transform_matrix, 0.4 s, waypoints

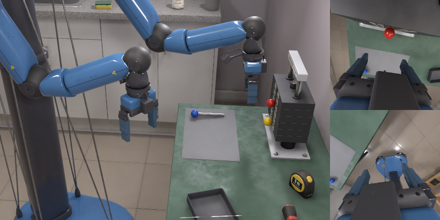R 457 56 1009, 0 0 -100, 0 -100 0, 94. L 561 459 1022, 5 4 -100, 66 -75 0, 94. Base. Camera 1255 -614 1716, -61 59 -52, 70 72 0
right matrix: 1.000 0.000 -0.001 0.457 0.000 -1.000 0.000 0.056 -0.001 0.000 -1.000 1.009; gripper: 0.094
left matrix: 0.748 0.662 0.046 0.561 0.660 -0.750 0.043 0.459 0.063 -0.002 -0.998 1.022; gripper: 0.094
base: 0.000 0.000 0.000

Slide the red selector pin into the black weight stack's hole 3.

right matrix: 1.000 0.000 0.000 0.458 0.000 -1.000 0.000 0.056 0.000 0.000 -1.000 1.009
left matrix: 0.749 0.662 0.038 0.550 0.661 -0.750 0.038 0.449 0.054 -0.003 -0.999 1.033
